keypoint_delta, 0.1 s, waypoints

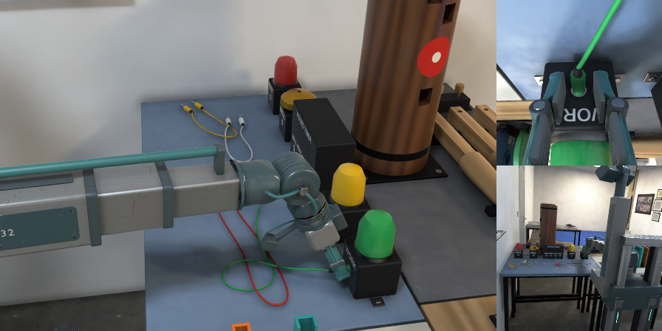R 177 737 804, 42 90 7, -17 0 99, 28. Base. Camera 792, 1 54 84, 100 -1 0

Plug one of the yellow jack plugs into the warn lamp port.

R475459498502499510493499508
